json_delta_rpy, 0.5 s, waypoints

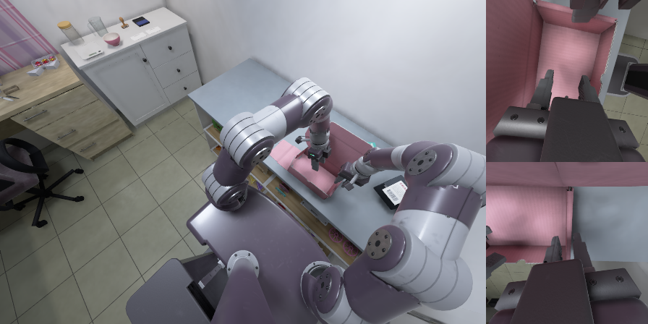R 471 -97 98, -1 0 -100, 20 -98 0, 23. L 472 25 107, 1 -41 -91, -100 -1 -1, 45. Base. Camera -13 44 794, 32 32 -89, 70 -71 0

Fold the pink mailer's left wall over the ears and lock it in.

{"right": {"position": {"x": -6.7, "y": 40.2, "z": 3.4}, "rotation": {"roll": 1.2, "pitch": -1.6, "yaw": 47.6}, "grip": 0.47}, "left": {"position": {"x": -5.7, "y": 130.7, "z": 4.0}, "rotation": {"roll": 21.0, "pitch": 1.4, "yaw": 19.4}, "grip": 0.28}, "base": {"forward": 0.0, "left": -0.3, "turn_left": 0.0}}
